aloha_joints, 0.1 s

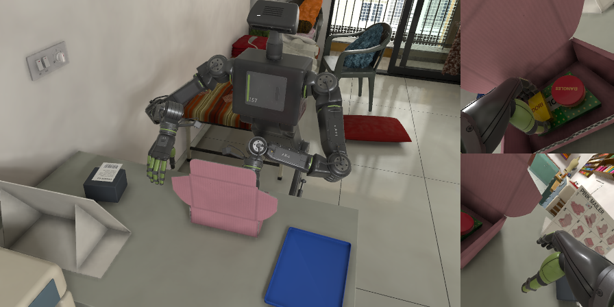R joints 39 45 -33 117 39 -85 37, 505 -220 895, 7 2 -100, 99 11 7, 94, tips 15 -8 124, 21 101 126, 4 101 126, -13 102 122, -27 99 105. L joints 49 24 -64 110 16 -96 70, 490 63 820, 6 1 -100, -99 -11 -6, 65, tips 16 -7 125, 21 -87 125, 4 -87 126, -13 -87 122, -27 -83 109. Torso joints 367. Base. Camera 1437 395 1703, -78 -31 -55, -39 92 3
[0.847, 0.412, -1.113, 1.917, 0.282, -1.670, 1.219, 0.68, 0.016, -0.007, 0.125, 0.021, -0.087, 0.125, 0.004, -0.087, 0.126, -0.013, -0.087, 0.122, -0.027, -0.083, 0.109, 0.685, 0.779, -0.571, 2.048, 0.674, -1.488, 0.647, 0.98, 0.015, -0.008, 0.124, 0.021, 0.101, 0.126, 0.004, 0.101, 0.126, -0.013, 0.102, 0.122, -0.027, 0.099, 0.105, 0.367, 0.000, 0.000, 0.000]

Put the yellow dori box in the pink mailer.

[0.848, 0.412, -1.113, 1.917, 0.282, -1.671, 1.219, 0.72, 0.016, -0.004, 0.125, 0.021, -0.090, 0.125, 0.004, -0.090, 0.125, -0.013, -0.091, 0.122, -0.027, -0.087, 0.109, 0.685, 0.779, -0.571, 2.048, 0.674, -1.488, 0.647, 0.98, 0.015, -0.008, 0.124, 0.021, 0.101, 0.126, 0.004, 0.101, 0.126, -0.013, 0.102, 0.122, -0.028, 0.100, 0.105, 0.367, 0.000, 0.000, 0.000]
